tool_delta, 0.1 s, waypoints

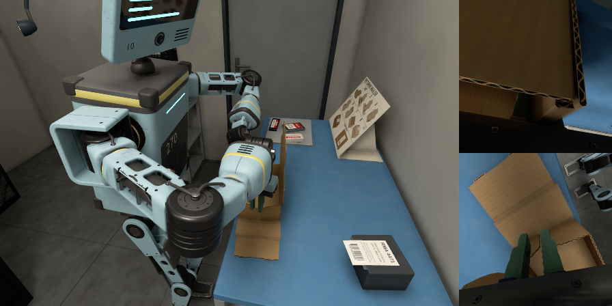R 62 570 588, 0 100 -1, -89 0 45, 16. L 132 641 854, 56 83 -8, 15 0 99, 9. Base. Camera 672, -2 53 85, 100 4 0

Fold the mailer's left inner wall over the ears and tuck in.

R558482520501500560484 L501501502501501501498 B500500500
